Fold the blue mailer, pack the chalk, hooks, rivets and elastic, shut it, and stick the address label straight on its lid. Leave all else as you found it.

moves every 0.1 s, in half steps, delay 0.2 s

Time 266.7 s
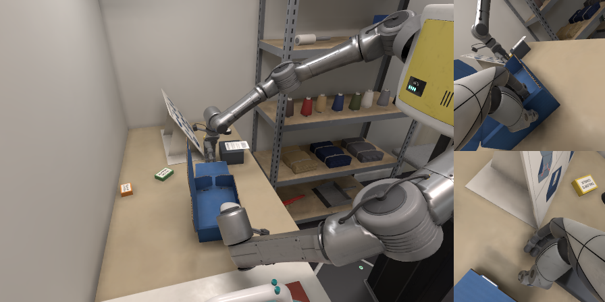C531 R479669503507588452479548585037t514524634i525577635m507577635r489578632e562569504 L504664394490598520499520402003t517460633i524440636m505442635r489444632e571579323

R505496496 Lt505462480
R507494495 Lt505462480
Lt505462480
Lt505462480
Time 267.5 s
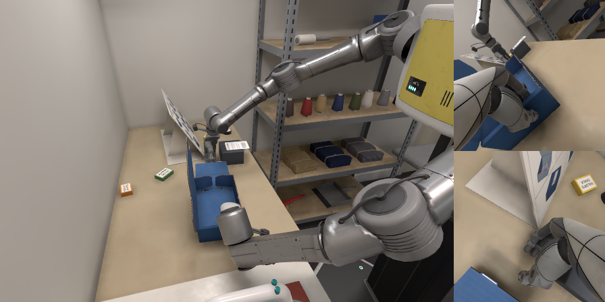C531 R480669503507588452479548585037t514524634i525577635m507577635r489578632e562569505 L504664394490598520499520402003t517460633i524440636m505442635r489444632e571579323

R509496459 L504506494503500501500t505462481
R509494458 L504506494504498500500t505462481
R510492466 L503506497499498498500t504463481
R506486474 L503506503491500499500t504463481
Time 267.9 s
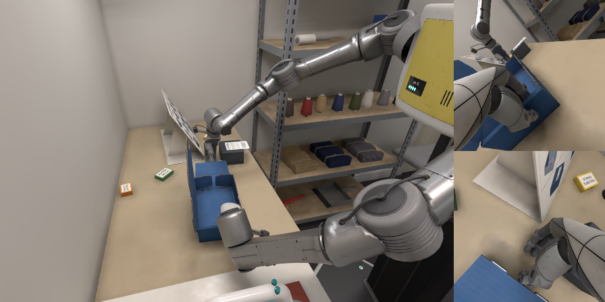C531 R481669497507588452479548585035t514526634i525577635m507577635r489578632e562567506 L504664394490597521499521402003t517460633i524440636m505441634r489444632e571580323

R504482483t499497500 L502506506487500499500t504463481
R504480488499500503500t499496500 L502506506486498497500t504463481
R504480488500500504500 L501506508486500497500t504463481
R504480490500500504500t499496500 L501506508484500498500t504463481
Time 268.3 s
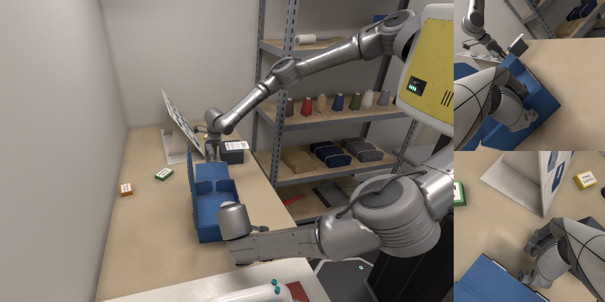C531 R482666492507588452478548585035t515526634i525577635m507577635r489578632e562566508 L504664394491599514499514401003t517459633i525439636m505441634r489443632e569577323

R504480490498500505500 L502508510484500498500t504463481
R505480491498500505500 L502512510486500497500t504463481r500507497
R503486492 L501512508490498497500t504462481r500506497
R503492497 Lt505461480m500509496
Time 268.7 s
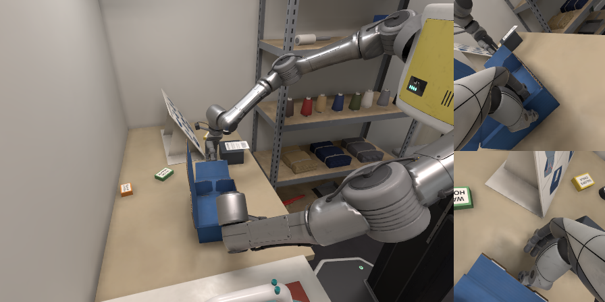C531 R482662490503587452477548585037t514524634i525577635m507577635r489578632e564563513 L503665395492600503499503400003t517460633i524440636m505442634r489444632e565573327

Lt505461480
Lt505461480i496524488
R501500497t499497500i500501500 Lt505461480
R500492494501500502500t499493500i500504500m500504500r500504500 Lt505461480
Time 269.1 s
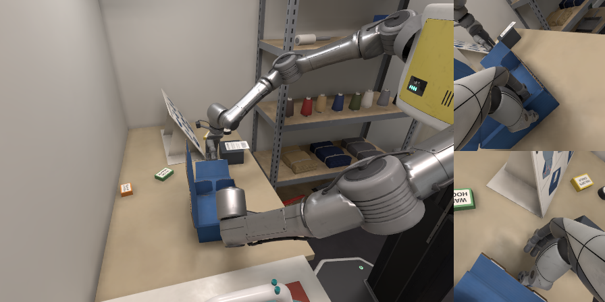C531 R482660489503587451476548584037t514524634i525577635m507577635r489578632e565562515 L503665396493600499500499400003t517461634i524441636m505443634r489445631e564571329

R498480486t498488500i500508500m500507500r500507500 Lt505461480
R501470476500500506500t498485500i500510500m500510500r500510500 Lt505460480
R503466471497500510500t497483499i500510500m500510500r500510500e503480518 Lt505461480
R505466470498500512500t498485499i500508500m500508500r500508500 Lt505460480
